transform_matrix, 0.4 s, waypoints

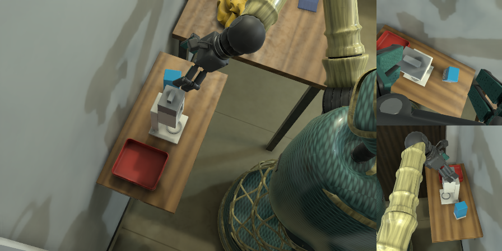R 565 -67 299, 59 12 -80, 20 -98 0, 112. Camera 402 462 1193, 9 -38 -92, -93 -35 5
matrix: 0.782 0.196 0.591 0.565 0.155 -0.981 0.120 -0.067 0.603 -0.002 -0.798 0.299; gripper: 0.112

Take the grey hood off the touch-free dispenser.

matrix: 0.894 0.000 0.448 0.556 -0.004 -1.000 0.008 -0.010 0.448 -0.009 -0.894 0.283
